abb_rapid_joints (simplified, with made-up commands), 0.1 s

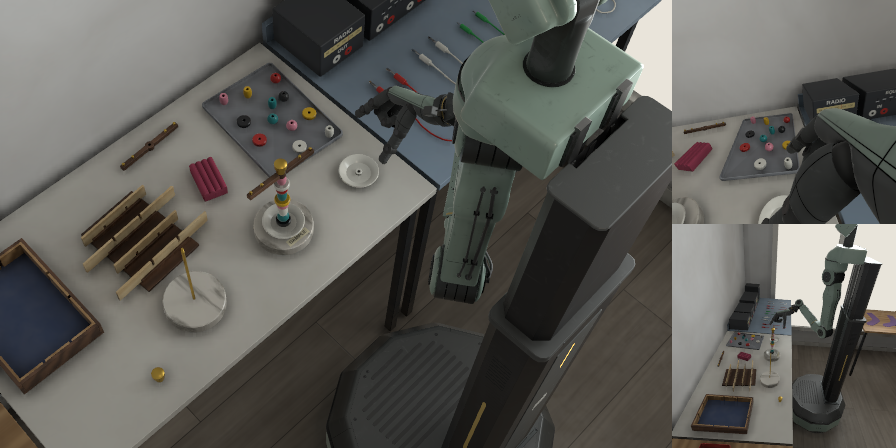R joints 55 -10 122 51 -91 -6, 429 -136 150, 26 63 -73, 92 -39 0, 76, tips 20 -9 149, 20 120 150, 8 53 90, -13 48 80. Torso joints 666. Base. Camera -324 785 1726, 35 -38 -85, -71 -70 2
MoveAbsJ [55.3,-9.9,121.9,51.2,-91.0,-6.2], v10, fine, tool0;
g_MoveTo 75.8;
Set_thumb [19.6,-8.5,148.7];
Set_index [19.7,120.1,150.0];
Set_middle [7.8,52.6,89.7];
Set_ring [-13.2,48.0,79.8];
Set_torso [666.0];
Set_base [0.0,0.0,0.0];

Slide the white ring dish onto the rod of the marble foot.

MoveAbsJ [55.4,-10.0,121.3,51.3,-90.7,-6.7], v30, fine, tool0;
g_MoveTo 75.6;
Set_thumb [19.5,-9.0,148.5];
Set_index [19.7,120.2,150.0];
Set_middle [7.7,52.6,90.2];
Set_ring [-13.1,47.9,80.4];
